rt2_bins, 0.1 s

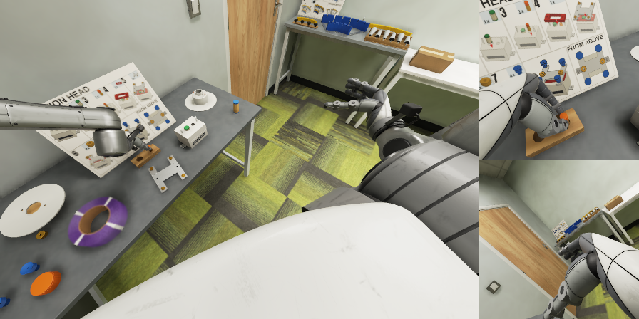R 378 -479 326, 94 30 -17, 31 -95 6, 104, tips 9 -10 133, 25 112 135, 7 113 135, -11 113 131. L 688 164 51, 16 -31 -94, -89 -45 0, 4, tips 16 -36 135, 17 -65 136, 7 -47 80, -11 -44 71. Base. Head -25 57. Camera 118 -31 612, 50 -23 -84, -42 -91 0

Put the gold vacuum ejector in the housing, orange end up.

0 128 128 128 128 128 128 0 128 128 128 128 128 128 128 128 128 128 128 128 128 128 128 128 128 128 255 128 124 127 129 131 127 128 128 127 128 128 127 128 128 128 128 128
